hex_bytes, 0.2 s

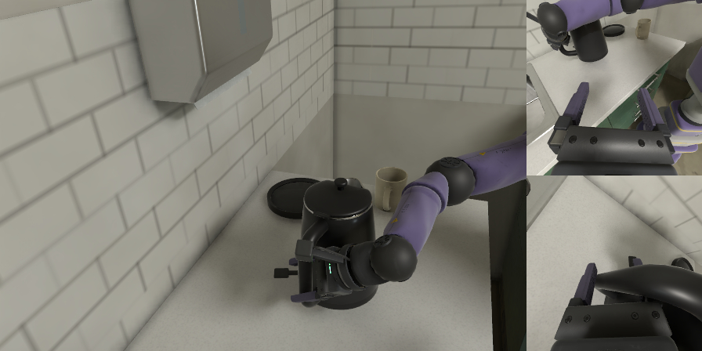R 18 504 517, -75 54 38, 2 -56 83, 50. L 367 445 320, -41 22 88, 90 23 36, 68. Camera 649, -4 50 87, 100 8 0

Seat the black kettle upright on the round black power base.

7C488A83C80C80A7EA58C800800800800800800000
